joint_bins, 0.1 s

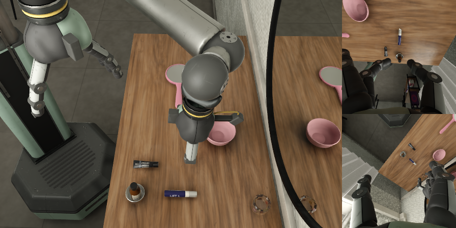R joints 129 -2 -121 77 -68 45 77, 560 26 1252, 0 0 -100, 0 100 0, 126, tips 0 -75 145, 23 74 147, 0 74 147, -23 74 147. L joints 73 1 7 15 -77 -94 -152, 707 172 1048, -5 -4 -100, 70 -72 -1, 36, tips 0 28 145, 23 -102 130, 0 -26 146, -23 -103 129. Torso joints 870. Camera 925 -91 1639, -43 41 -81, 69 73 0

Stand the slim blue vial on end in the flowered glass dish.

128 128 128 128 128 128 128 255 128 128 128 128 128 128 128 128 128 128 128 128 127 128 128 129 128 128 128 74 128 128 128 128 128 128 128 128 128 128 128 128 128
